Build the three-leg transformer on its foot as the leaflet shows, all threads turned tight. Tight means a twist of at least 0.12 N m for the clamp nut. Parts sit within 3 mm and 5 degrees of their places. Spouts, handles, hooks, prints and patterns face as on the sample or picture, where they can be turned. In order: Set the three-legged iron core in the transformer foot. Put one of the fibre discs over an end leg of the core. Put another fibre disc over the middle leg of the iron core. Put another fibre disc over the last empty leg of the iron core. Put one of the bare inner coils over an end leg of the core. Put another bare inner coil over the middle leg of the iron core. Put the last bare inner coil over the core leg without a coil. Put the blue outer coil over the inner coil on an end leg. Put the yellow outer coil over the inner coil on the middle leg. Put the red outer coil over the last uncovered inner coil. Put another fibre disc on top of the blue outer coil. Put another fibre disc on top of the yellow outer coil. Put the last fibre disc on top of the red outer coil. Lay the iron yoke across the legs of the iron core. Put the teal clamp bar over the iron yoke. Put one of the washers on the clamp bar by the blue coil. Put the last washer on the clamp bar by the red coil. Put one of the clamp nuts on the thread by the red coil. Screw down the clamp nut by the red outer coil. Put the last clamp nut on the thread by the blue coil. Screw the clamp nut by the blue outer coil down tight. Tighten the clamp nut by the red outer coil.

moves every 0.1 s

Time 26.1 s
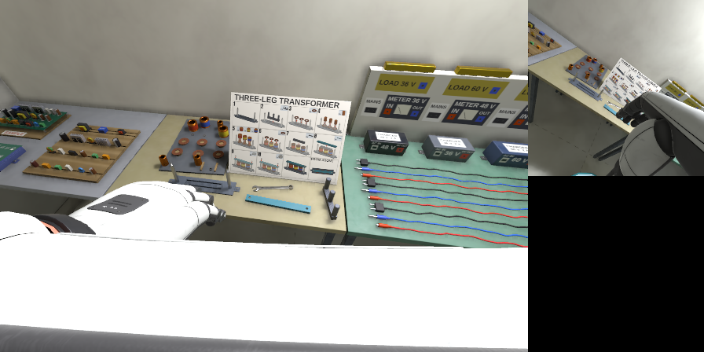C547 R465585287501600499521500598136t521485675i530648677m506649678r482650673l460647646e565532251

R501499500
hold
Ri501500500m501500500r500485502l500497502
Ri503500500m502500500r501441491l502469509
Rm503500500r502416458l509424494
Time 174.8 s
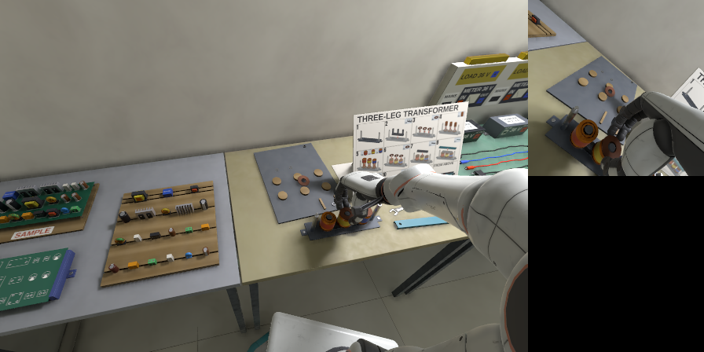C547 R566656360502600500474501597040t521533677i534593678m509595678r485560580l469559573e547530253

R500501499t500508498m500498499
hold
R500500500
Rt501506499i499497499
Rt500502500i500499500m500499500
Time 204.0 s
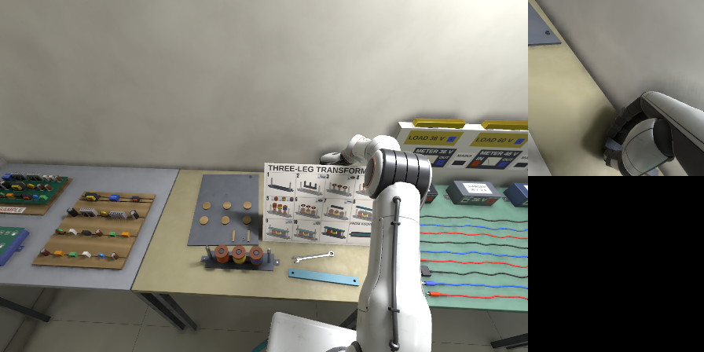C547 R573708436504599485466516593018t522547677i533588678m509586678r486557594l469555585e566585331

Rt501513496i499493498m500492497r500500496l501501496
Rt501515495i499493498m499491496r500500496
R498499497499502499500t501515495r500500496l501501496
R494499494498504499500i499494498r500500496
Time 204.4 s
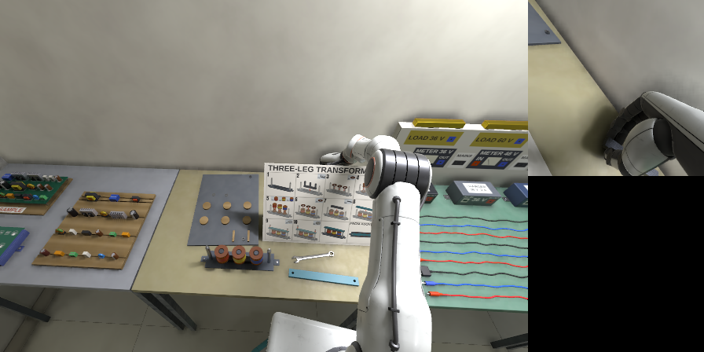C547 R573708436505599484468516593014t522549676i533585677m509585678r486557589l470556580e566584331

R491499491498504499500m500491497r500500496l501501497
R491499489497505499500r500501496l500501497
R493499491498504499500
Rr500501496l500501497
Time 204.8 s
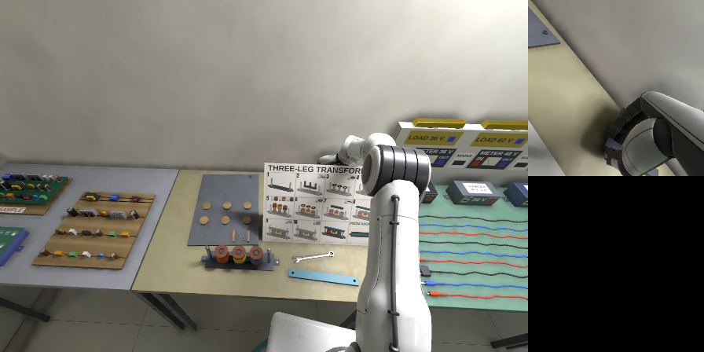C547 R570708432505598481474520595014t521549676i533585677m509585678r486558584l470558576e563581330

hold
R500499499499500500500r499501497l500501497
hold
Rr499502498l500501498
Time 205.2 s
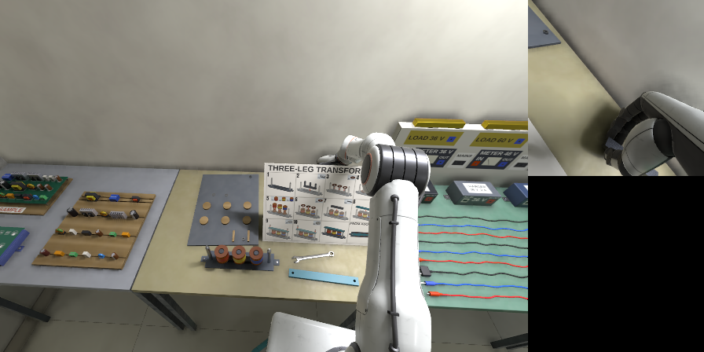C547 R570708432505598480474520594014t522549676i533585677m509584678r486558581l469559573e563581330

Rt500507498i500497499m500496498r500501500l500500499
Rt499500500i500499500m500501500r501499501l500499501
Rt499499500i500501500
Rt499499500i500502500m500502500r500499501l501500501
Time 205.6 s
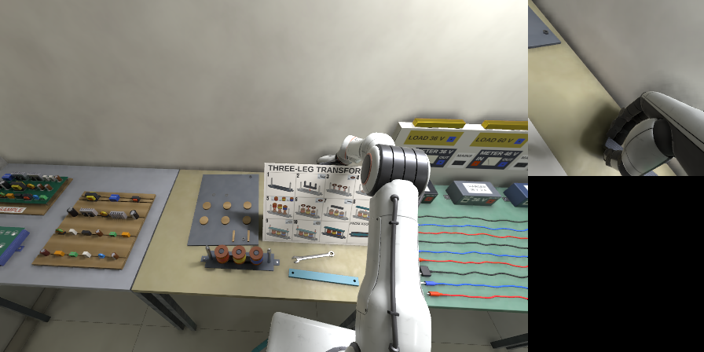C547 R570708432505598480474521594017t522547676i533585677m509585678r487558581l469558573e563581330

Rt500499499i500503500m500503500
Rt500498499i500503500m500504500
Ri500503500
Rt500499500i500503500
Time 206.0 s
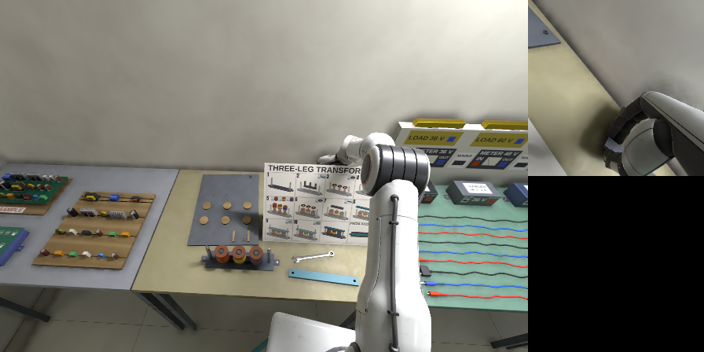C547 R570708432505598480474521594023t522545675i533588677m509589678r486558582l469559574e563581330

hold
Ri500502500
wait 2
R505498500i500501501
R510498501
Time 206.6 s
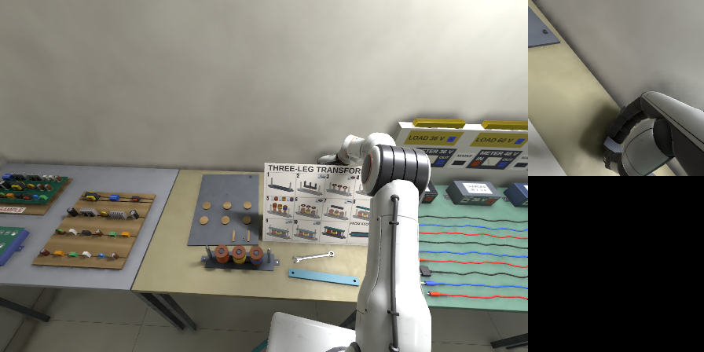C547 R571708432505598480474521594024t522545676i533591677m509589678r486558582l469559574e563581330

R516498502501500501500
R520499502502501501500i500499500l500500501
R522499502503501501500
R519499503m500502500r500500503l500499502
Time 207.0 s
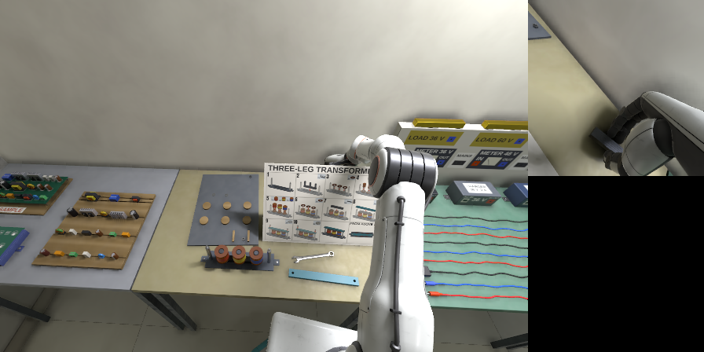C547 R579708434504598483475518595024t522545676i533590678m509589678r486558582l469559574e567583330

R515499502t500499501r500499506l500500503
R510500501t500498501l501498507
R505500500i501500500r500498504
Rr500500503l501498504
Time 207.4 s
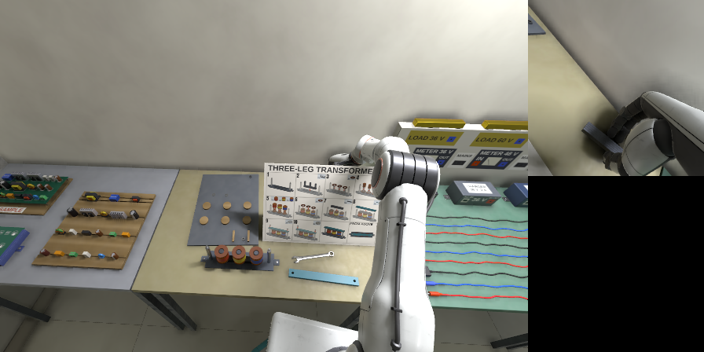C547 R583708435503598483475517595026t522543676i534590677m509591678r486556588l470556581e570585330

Rt500499500i500501500r500500503l500500502
Ri500501501l500499502
Rr500500502
Ri500501501r500501502
Rt500504500i500497500m500495500r499501503l501500501
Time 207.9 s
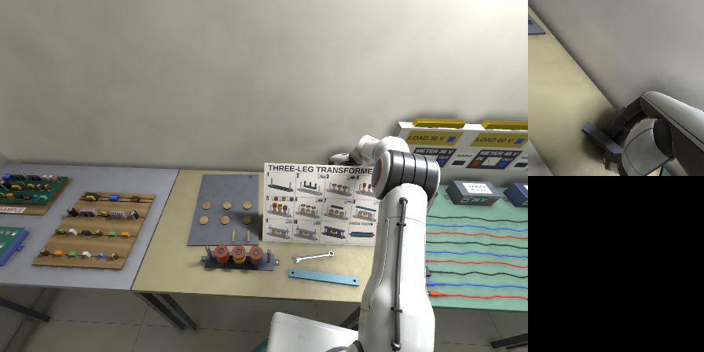C547 R583708435504599483475517595027t521542676i533589678m509591678r486557592l469555583e570585330

Ri500495500
R500501499t500504500m500495500
Rt500504500i500495500m500495500
Rt500499500i500495500m500495500
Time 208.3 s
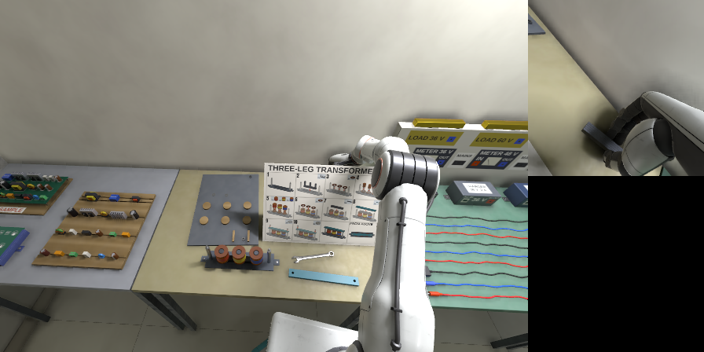C547 R583708435504599483475517595018t522545677i534585678m509585678r486557594l470555584e570585330

Ri500499500m500495500
Ri500501500m500495500
Rt500508498i500497499m500498499r500500499
Rt501518496i499492498m499495497r500500496l500501497
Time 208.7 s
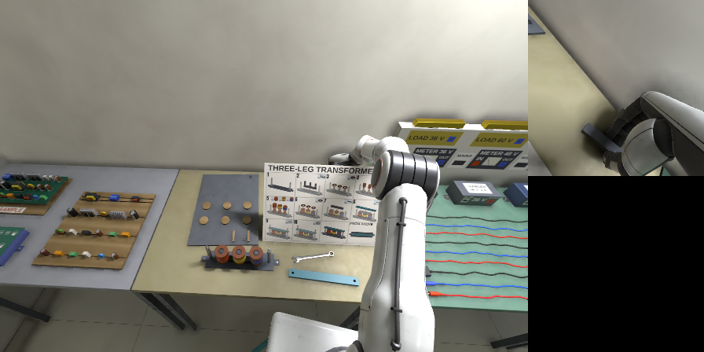C547 R583708435504599483475517595017t521544677i534583678m509580678r486557594l470555584e570585330

Rt502526492i498488496m499492495l501500496
Rt503527492i498488496m499490495r500500496l501501496
Ri498487496m499489495r500500496l501501496
Rr500501496
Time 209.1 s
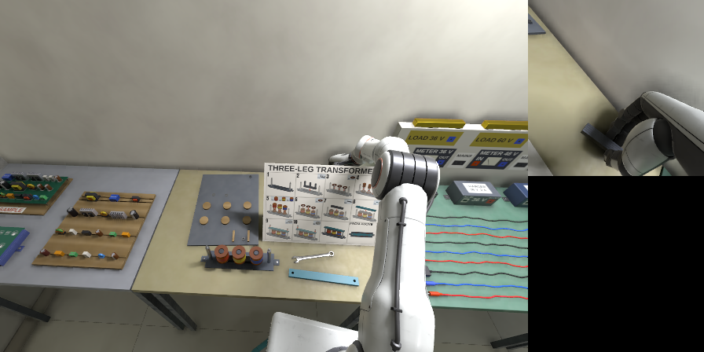C547 R583708435504598483475517595013t521547677i534582678m509581678r486557588l470557580e570585330

Rt503526491r500501496l500501497
Rr500501496l500501497
hold
Rr500501496l500501497
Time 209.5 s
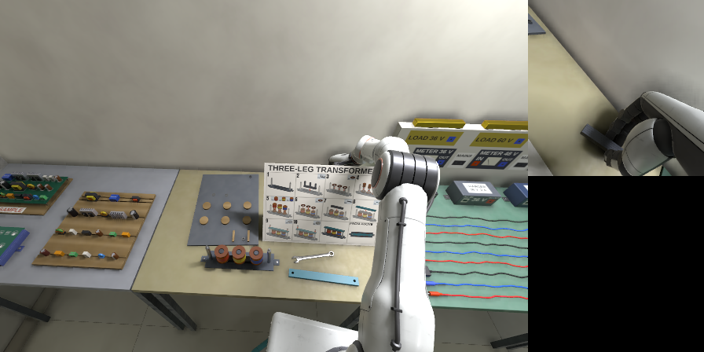C547 R583708435504598483475517595013t521547677i534581678m509581678r486558584l469558576e570585330

R500497499
R500491499r500501497l500501497
R500484499
R500478500i497487495r499502498
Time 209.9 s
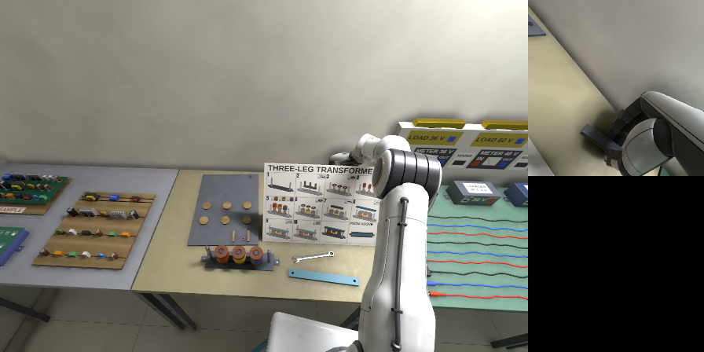C547 R583705434504598483475517595013t521547676i534581679m509581678r486559580l469559573e569583329

R500480500
R500488500
hold
hold
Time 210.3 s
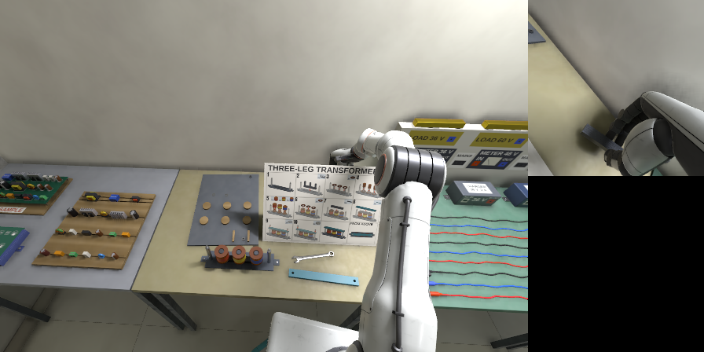C547 R583700435504598483475517595013t521547676i534581678m509581678r485560579l469559572e569581328

hold
R500487499
R500474499t505525492r500501500
R500459500501501500500
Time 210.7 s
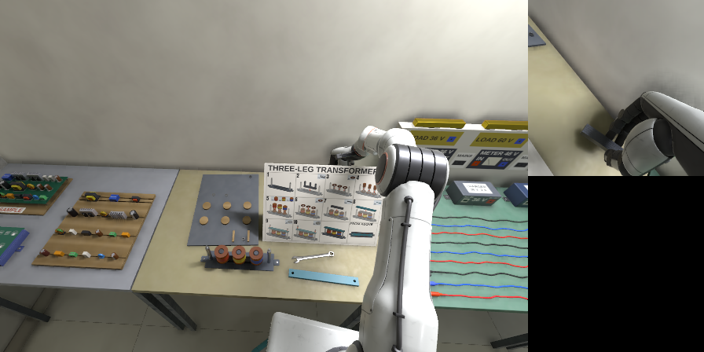C547 R583696435504599483475517595013t521547676i534581678m509581678r485560579l469559572e569578327

R500451499500502500500
R500446499500502500500
R498444498500502501500
R494445494499502501500
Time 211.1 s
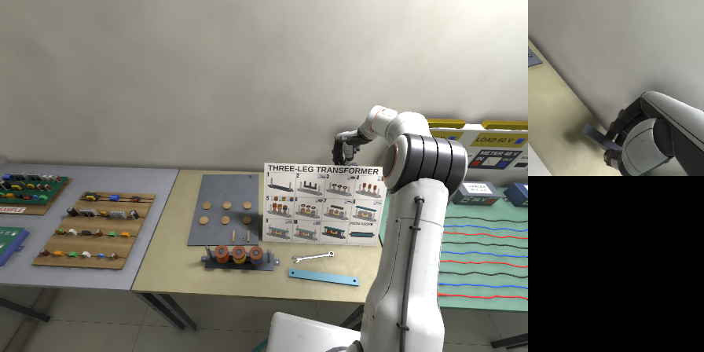C547 R582674434503599484478516596013t521547677i534582678m509581678r486561580l469559572e567567321

R489447491499502500500
R482449486500502500500
R477452482500502500500
R473457478499502501500
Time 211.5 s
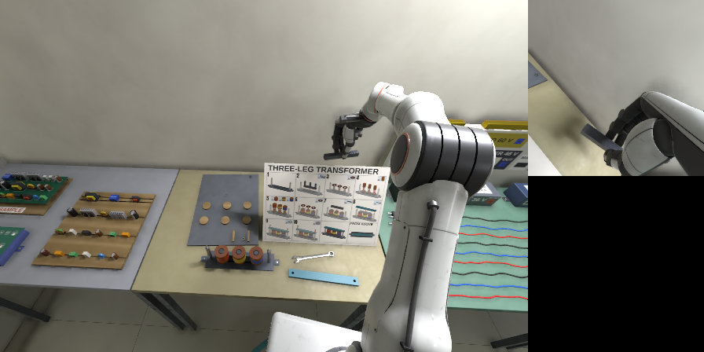C547 R575653429502599485481515597013t521547677i534582678m509581678r486561580l469559572e562555311

R470461476499502501500
R466466473499502500500
R464469471499502500500
R462475469499502501500
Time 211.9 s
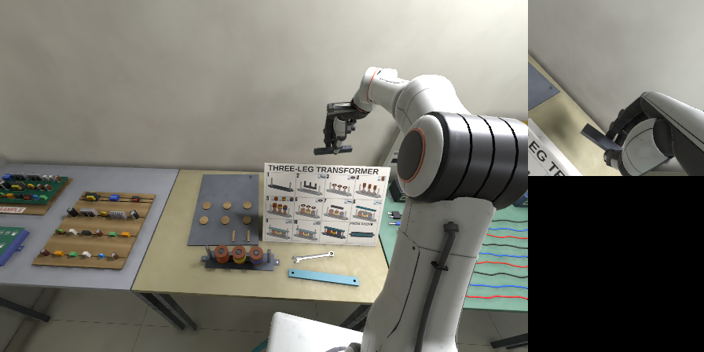C547 R562638418501599485484515598013t521547677i534582678m509581678r486561580l469559572e555543298

R460480468499502501500
R459485466499502501500
R459488465499502501500
R459493464499502501500
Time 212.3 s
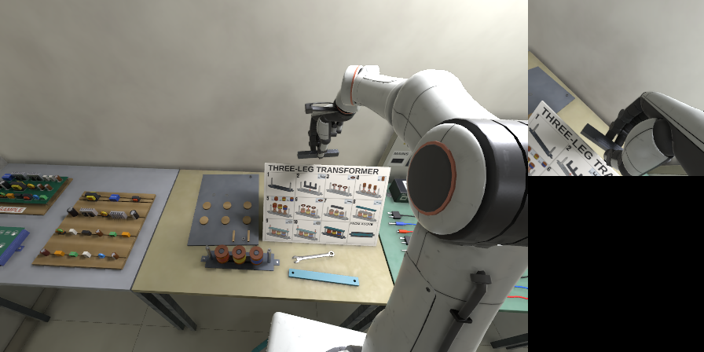C547 R544632404500599485487515598013t521547677i534582678m509581678r486561580l469559572e548535282

R459498465499502500500
R459502465499502500500
R460505465499502501500
R461509464499502501500
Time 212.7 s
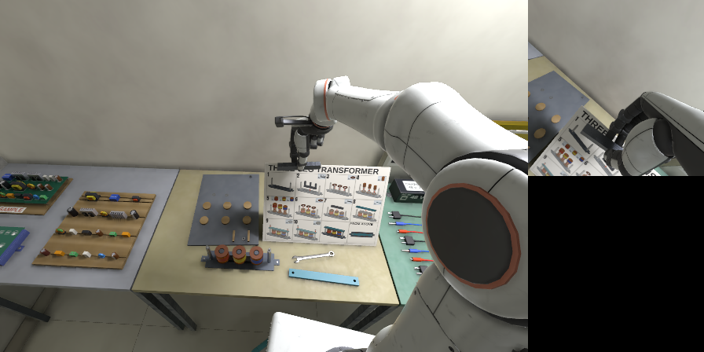C547 R527633389499599485491515598013t521547677i534582678m509581678r486561580l469559572e545531269

R461512464499502501500
R462516465500502501500
R464518466500502501500
R465521467499502501500
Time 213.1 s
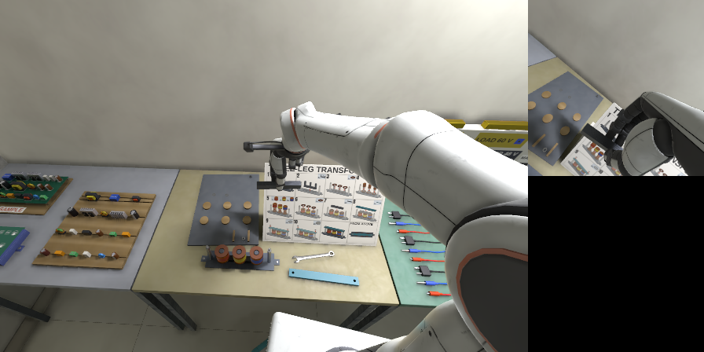C547 R511640374499599486495514599013t521547677i534582678m509581678r486561580l469559572e544530260

R465524468499502501500
R467527469499502501500
R469529469500502501500
R470532470500503502500
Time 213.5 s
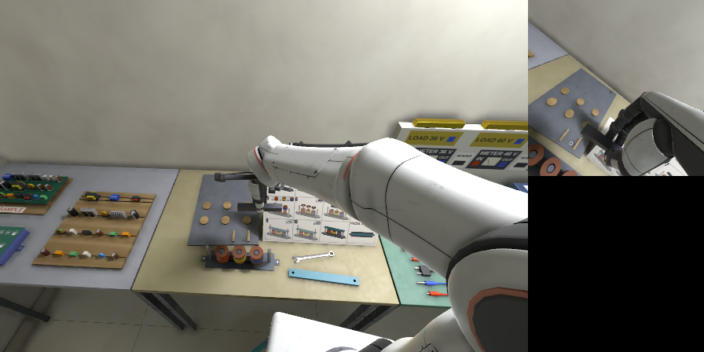C547 R496652361499599486498514599013t521547677i534582678m509581678r486561580l469559572e543530259

R472534472i497486494m500488494
R474537474499502501500
R476539476499503501500
R480542479
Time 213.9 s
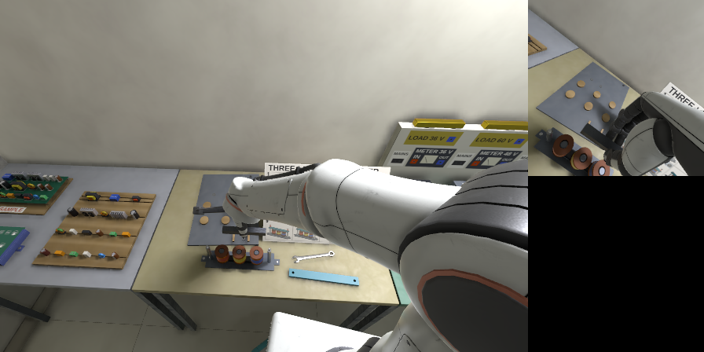C547 R485669350498599486501515599013t521547677i534582678m510581678r486561580l469559572e537531265

R485542483
R492535489
R497524495
R500511499
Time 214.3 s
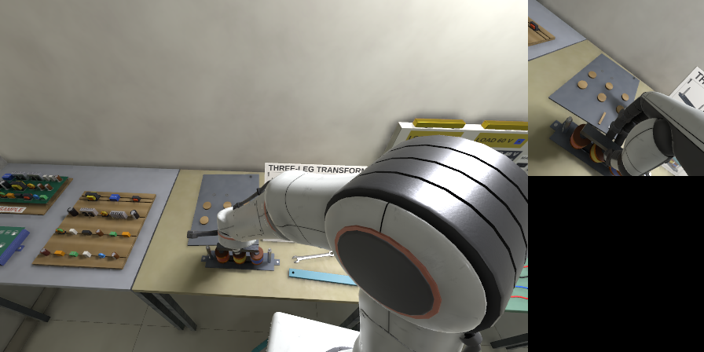C547 R480685345497599485502515599013t522547677i534582678m510581678r486561580l469559572e528534274

hold
R501498500
hold
hold
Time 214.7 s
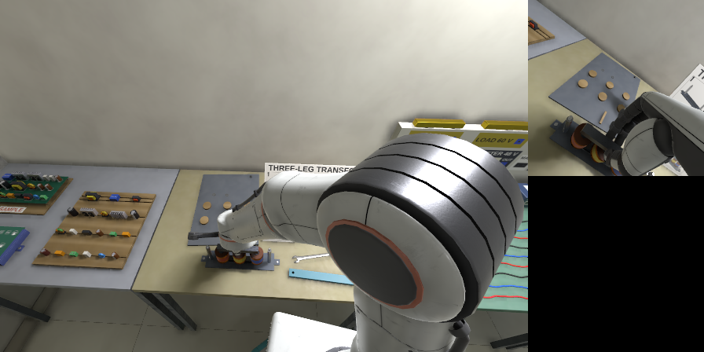C547 R480686345497599485502515599013t522547677i534582678m510581678r486561580l469559572e527535274

hold
hold
R502498500t505525491i497486495m498488494
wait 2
R501498500
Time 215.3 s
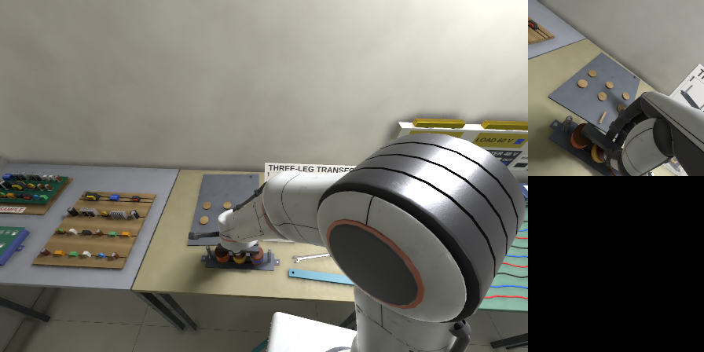C547 R480685345497599485502515599013t522547676i534582678m509581678r486561580l469559572e527535274

hold
hold
R501499499501500500500
R501501499501499501500
R501502499501498501500
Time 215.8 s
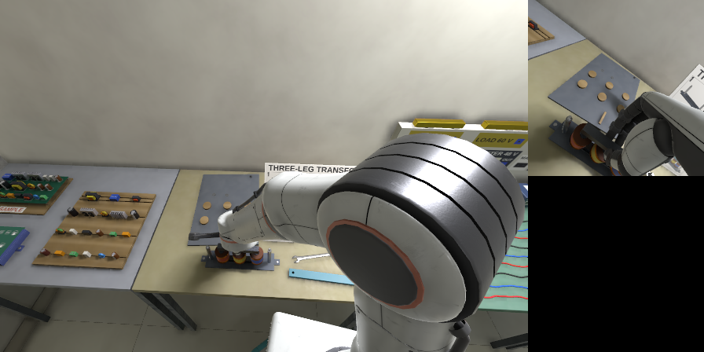C547 R480686345497599486501514599013t522547676i534582678m509581678r486561580l469559572e527535274

R502503500501497501500
R501503499
R501503499501499500500
R500502499
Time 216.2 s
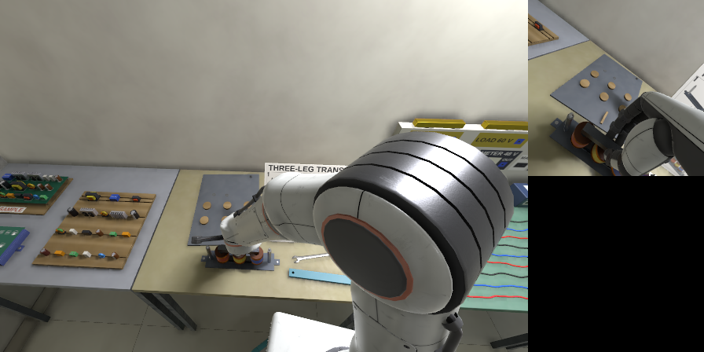C547 R480688345496599487498513599013t522547676i534582678m509581678r486561580l469559572e527535276

R501502499
R501501500
hold
hold
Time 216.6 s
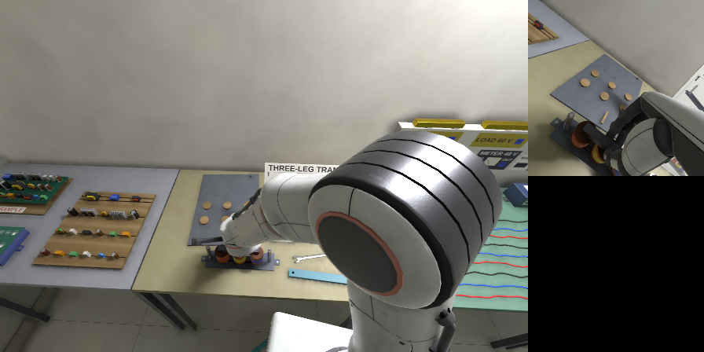C547 R480689346497599488498512599013t522547676i534582678m509581678r486561580l469559572e526536276

hold
R501500499t502513497i498492498m500494498
Rt499500500i500499500m500499500
Rt500499500i500501500m500501500
Rt500499500i500502500m500502500
Rt500499500i500503500m500503500
Rt500498500i500503500m500503500
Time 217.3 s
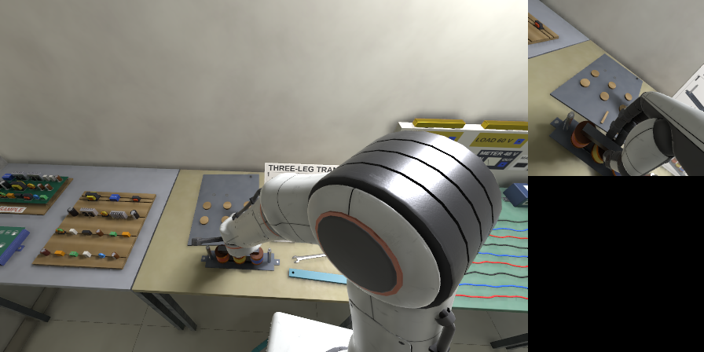C547 R480689345497599488498512599018t522544677i534585679m509583678r486561580l469559572e526536276

Rt500493500i500508500m500509500r500497504l501498504
Rt500495500r500496505
Rt500498500r500498509l501497508
Rt500502500i500501499r500499506
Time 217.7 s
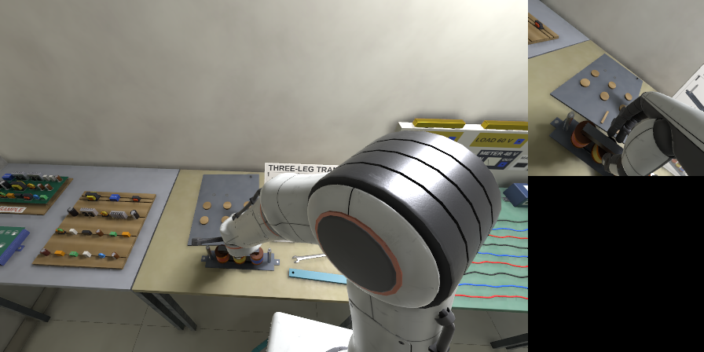C547 R480689345497599488498512599032t522539677i534592679m509592678r486557585l469557577e526536276

hold
Rr500500503l501500502
Rr500500503l501500503
Rr500500503
